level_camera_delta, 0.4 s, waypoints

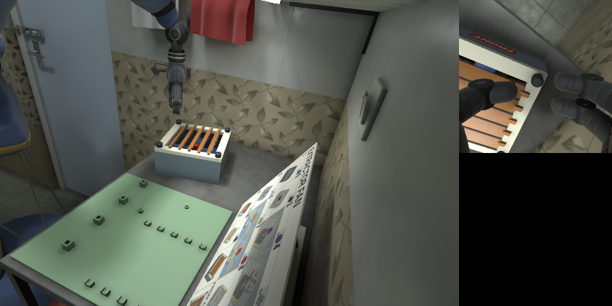R -164 360 910, 0 100 -2, -20 2 98, 39, tips 0 -31 159, 15 30 161, -15 30 161. Base. Camera 521, 6 50 86, 99 -11 0

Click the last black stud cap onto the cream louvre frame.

R463445499500500500530t500485516i500515515m500515515 B500500500
